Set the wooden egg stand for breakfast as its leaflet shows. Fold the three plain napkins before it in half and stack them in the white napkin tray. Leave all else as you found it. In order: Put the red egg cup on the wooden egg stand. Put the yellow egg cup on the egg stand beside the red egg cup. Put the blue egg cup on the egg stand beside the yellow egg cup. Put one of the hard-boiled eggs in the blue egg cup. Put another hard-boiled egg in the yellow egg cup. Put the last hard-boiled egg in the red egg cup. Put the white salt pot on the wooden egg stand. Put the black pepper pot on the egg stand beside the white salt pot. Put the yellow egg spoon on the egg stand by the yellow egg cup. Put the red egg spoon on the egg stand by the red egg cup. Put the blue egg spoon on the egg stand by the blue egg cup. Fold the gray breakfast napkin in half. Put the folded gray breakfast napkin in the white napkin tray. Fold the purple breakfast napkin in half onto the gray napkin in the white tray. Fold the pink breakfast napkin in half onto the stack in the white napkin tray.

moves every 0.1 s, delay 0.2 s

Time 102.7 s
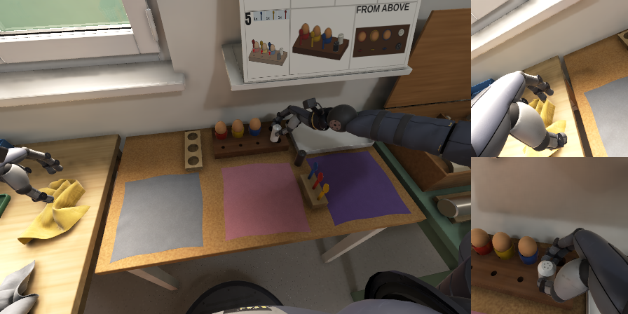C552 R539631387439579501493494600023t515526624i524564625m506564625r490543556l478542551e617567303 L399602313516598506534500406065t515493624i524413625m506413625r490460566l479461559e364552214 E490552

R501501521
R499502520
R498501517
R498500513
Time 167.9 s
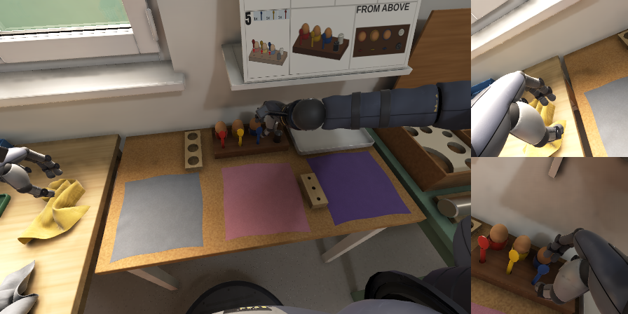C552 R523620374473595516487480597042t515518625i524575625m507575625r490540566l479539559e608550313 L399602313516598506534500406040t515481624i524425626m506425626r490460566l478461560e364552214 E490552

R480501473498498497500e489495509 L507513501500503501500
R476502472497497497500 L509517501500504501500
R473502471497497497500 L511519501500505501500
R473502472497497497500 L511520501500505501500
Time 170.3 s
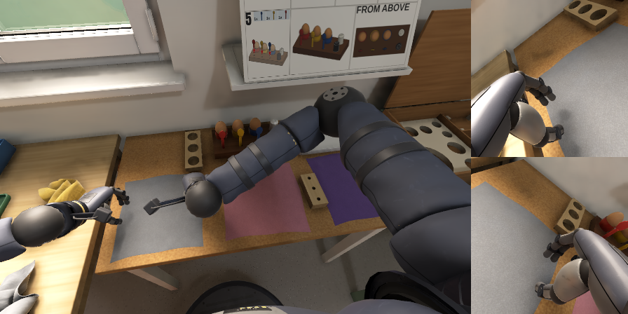C552 R468646324487599499473498596042t515518625i524575625m507575625r490540566l479539559e550568330 L418647316512599503507502400041t515481624i524425626m506425626r490460567l478461560e364566236 E490552

R500503500 L500502500
hold
hold
R500500500
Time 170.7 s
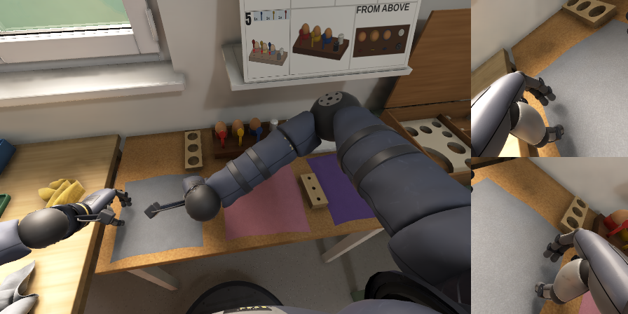C552 R468648324487599499473498596042t515518625i524575625m507575625r490540566l479539559e549569330 L418648316512599503507502400041t515481624i524425626m506425626r490460567l478461560e364567236 E490552

L500500500
R500501500 L500501500
R500503500 L500502500
R500505500 L500504500
R501505499 L500505500
R501506499 L501506500
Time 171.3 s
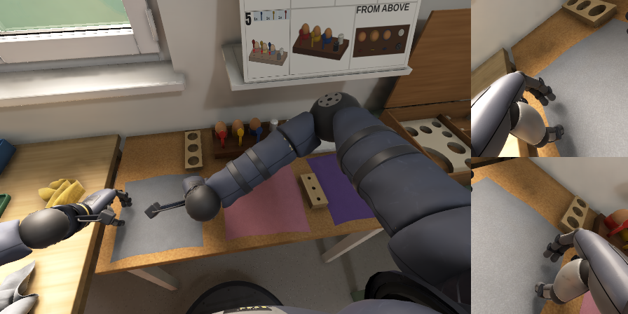C552 R468649324487599499473498596042t515518625i524575625m507575625r490540566l479539559e549570330 L418649316512599503507502400041t515481624i524425626m506425626r490460567l478461560e364567236 E490552

R500506500 L501505500
R500505500 L500504500
L500504500
R500504501 Lm501499500
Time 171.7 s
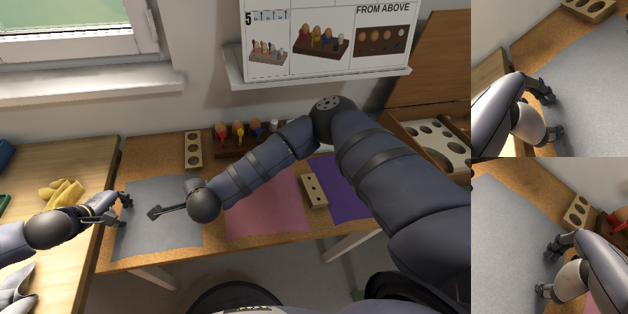C552 R468651324487599499473498596042t515518624i524575625m507575625r490540566l479539559e549572330 L418651316512599503507502400041t515481624i524425626m506425625r490460567l478461560e364568237 E490552

hold
hold
Rt501504500i500496500m500497500 Lt500496500i500505500m500504500
Rt501505500i500495500m500496500 Li500506500m500505500
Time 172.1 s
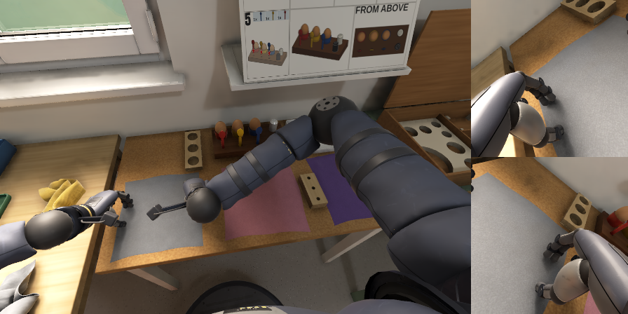C551 R468651324487599498473498596042t515518624i524575625m507575625r490540566l479539559e549572330 L418651316512599503507502400041t515481624i524425626m507425625r490460567l478461560e364569238 E490552

Ri500495500 Li500506500
Ri500495500m500496500 Lt500495500i500506500m500505500
Rt500505500i500495500m500496500 Li500506500m500505500
Ri500495500m500496501 Lt500495500i500506500m500505500
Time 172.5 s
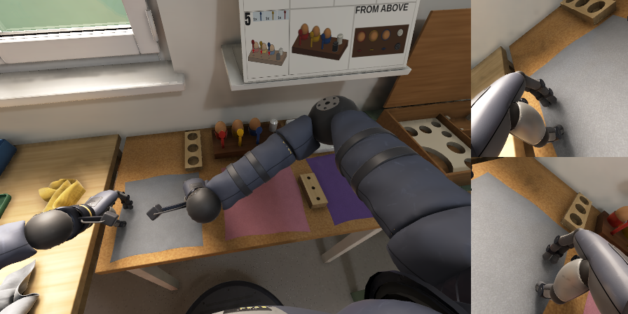C551 R468651324487599498473498596036t515520624i524569625m507571625r490540566l479539559e549572330 L418651316512599503507502400035t515481624i524432626m507429625r490460567l478461560e364569238 E490552

Rt501506500i500495500m500496500 Lt500499500i500506500m500506500
Rt501507500i500495500m500495500 Li500506500m500506500
R500504501t501503500i500495500m499495500 Li500507500m500506500
Ri500495500m499495500 Li500507499m500506499
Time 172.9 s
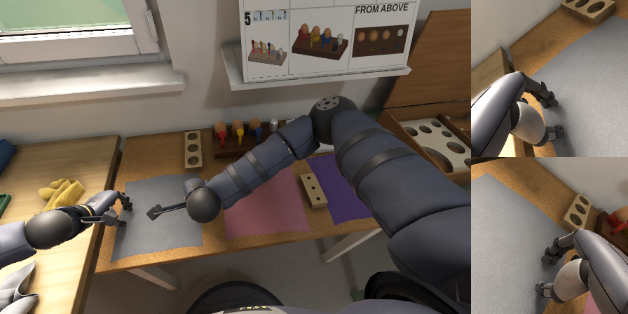C551 R468651324487599498473498596030t514520625i524563625m507568625r490540566l479539559e549571330 L418651316512599503507503400030t515481625i524440626m507432626r490460567l478461560e364569238 E490552

Ri500495500m500494500 Li500507499m500502499
Rt501503499i500495500 Li500506499
Ri500494500m500499500 Li500505500
Ri500494500 Li500504500
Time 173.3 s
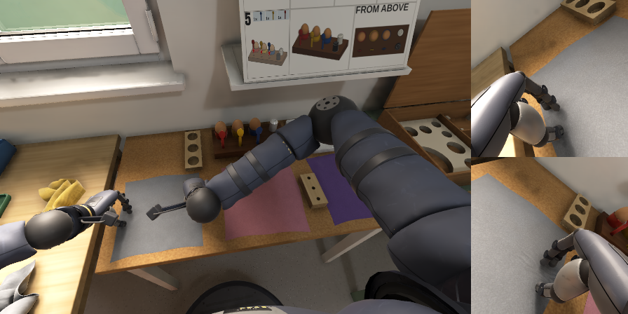C551 R468651325487599499473497596025t515520625i524557626m507564626r490540566l479539559e549571330 L418651316512599503507502400024t514480625i524448625m507435625r490460567l478461560e364569238 E490552

Ri500494500 L499504500i500504499
Ri500494499 Lt501486498i498504498m499505499r500500498l500500499
Rt501507499i499497498m500497499 Lt502476494i497508496m499510496r500500497l501500497
Rt501518496i497493497m499491497r500500497l500500498 Lt503467490i496510495m499514495r500500497
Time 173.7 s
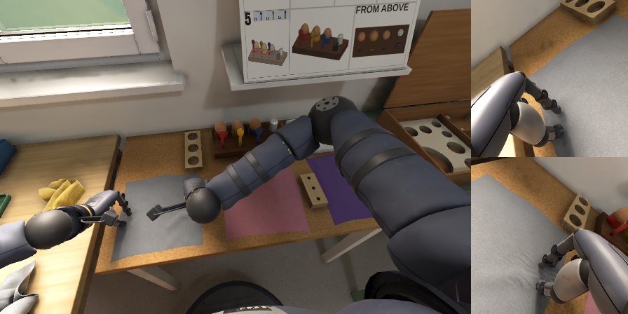C551 R468651325487599500473497596020t515522624i524550626m507565625r490540566l479539559e549572330 L418651316512599503507502400020t514480624i523454624m507435625r490460566l478461560e364568238 E490552

Rt502528492i496490495m499486495 Li497509496r500500497l501499497
Rt502525492i498492496m499485495r500500497l501500497 Li498510496m500506498r500500497
Rt503520493i498493497m499489496r500500497 Lt504483494i499512495m500504500r500500497l500500498
Rt504519493i498492496m499492497l501501498 Lt504483494m500503500r500500497l500500498
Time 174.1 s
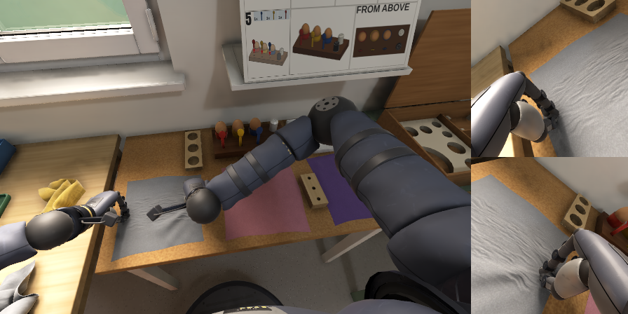C552 R468652324487599499473497596000t514536622i520542622m506555622r490540563l479539557e549572330 L418652316512599503507502400000t513462621i520455624m506449620r490460562l479460556e364569237 E490552

Rt504520492i498491495m500492497r500500497l500500498 Lt504482493m500504499r500500497l500500498
Rt504520492i496492496m500491497l500500498 Lt505481492i496509495m500505498l500499498
Rm500491497r500500497l500500498 Lt505481493r500499498l500499498
Rt503519492i496490495l500501498 Ll500499498
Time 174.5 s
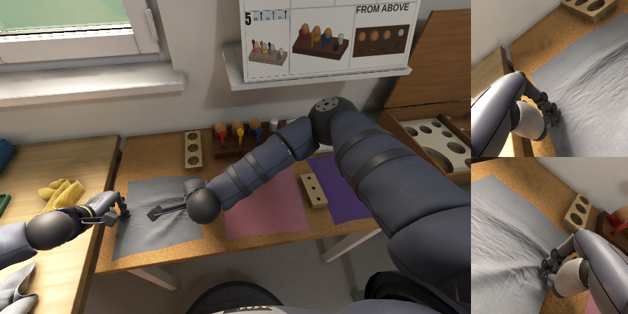C552 R468652324487599499473497596000t514539621i523544624m506552622r491540560l479539554e549572330 L418652316512599503507502400000t513460621i523457623m506451621r490460559l479460553e364569237 E490552

Rt503519492m499492496r499501498l500501498 Lm499505498r500499498
Rm499492496r499501498 Lt504482492i495508496m499506498r499499499l500499499
Rl500501499 Lt504482492r499499499
Rt504519492r500501499 Lr499499499
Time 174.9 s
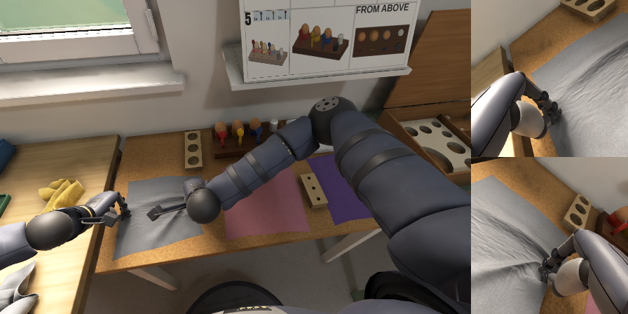C552 R468652324487599499473497596000t514540621i522545624m505551622r490541557l479541552e549572330 L418652316512599503507502400000t514458621i524456623m506450622r490459557l478459551e364569237 E490552

Rl500501499 Lt504482492m499507497r500498499
Rr500502499
hold
hold
